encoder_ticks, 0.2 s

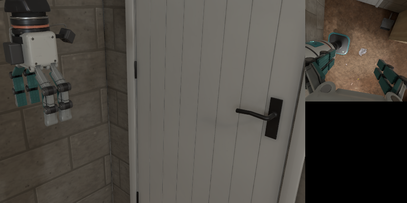R joints 62 -3 124 0 90 -62, 216 -352 1188, 0 0 -100, 0 -100 0, 120. Torso joints 233. Camera -1 -878 1406, 66 66 -35, 71 -71 1
2756,2017,3462,2048,3072,1340,120,233

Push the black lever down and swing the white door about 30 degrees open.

2755,2018,3463,2048,3073,1341,115,233
